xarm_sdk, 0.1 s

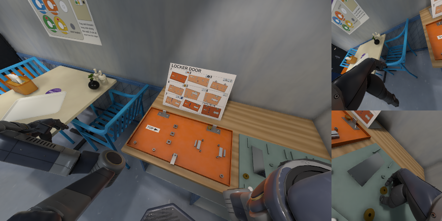R 185 -586 31, 0 0 -100, 92 -39 0, 19, tips 15 23 125, 15 71 125, 6 43 74, -10 40 66, -22 39 59. L 449 350 222, 0 0 -100, -100 0 0, 96, tips 15 12 123, 21 -106 124, 4 -106 125, -13 -107 122, -28 -104 102. Base. Camera 111 -17 668, 67 -13 -73, -19 -98 0
right.set_servo_cartesian([185.5, -586.2, 31.1, 179.8, -0.2, 66.8])
right.set_gripper_position(170)
right.move_thumb(15.4, 23.0, 124.7)
right.move_index(15.2, 71.2, 125.4)
right.move_middle(6.1, 43.2, 74.3)
right.move_ring(-9.6, 39.7, 66.4)
right.move_little(-21.7, 38.9, 59.4)
left.set_servo_cartesian([448.8, 349.6, 222.5, 179.9, 0.1, -90.0])
left.set_gripper_position(850)
left.move_thumb(15.0, 12.0, 123.1)
left.move_index(21.1, -105.7, 124.2)
left.move_middle(4.0, -106.2, 125.3)
left.move_ring(-12.6, -106.9, 121.5)
left.move_little(-28.2, -104.4, 102.2)
base.move(0.0, 0.0, 0.0)

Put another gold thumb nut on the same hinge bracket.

right.set_servo_cartesian([185.5, -585.6, 26.4, 179.9, -0.1, 66.7])
right.move_thumb(15.6, 23.0, 124.7)
right.move_index(15.1, 70.6, 125.4)
right.move_middle(5.7, 43.4, 73.6)
right.move_ring(-9.6, 39.7, 66.5)
right.move_little(-21.6, 38.9, 59.4)
left.set_servo_cartesian([448.8, 349.9, 222.1, 179.9, 0.1, -90.0])
base.move(0.1, 0.1, 0.0)
